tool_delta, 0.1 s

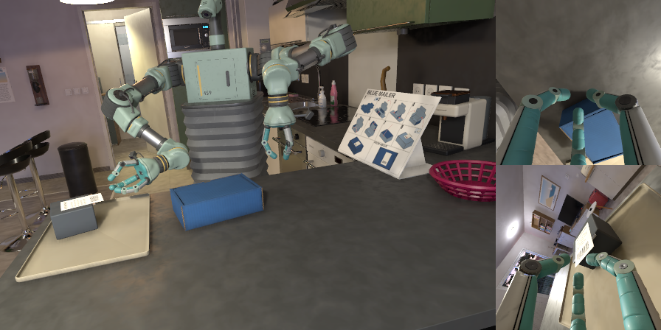R -448 350 1023, -72 14 -68, 13 99 7, 29, tips 0 -23 147, 20 11 146, -20 11 146. L 81 300 1042, 1 100 -3, 41 -4 -91, 30, tips 0 23 147, 20 -12 146, -20 -12 147. Base. Camera 451, -3 30 95, 100 9 0

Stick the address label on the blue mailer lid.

R502516516508500498501t500500500i500500500m500500500 L500500500500500500499t500500500i500500500m500500500 B500500500
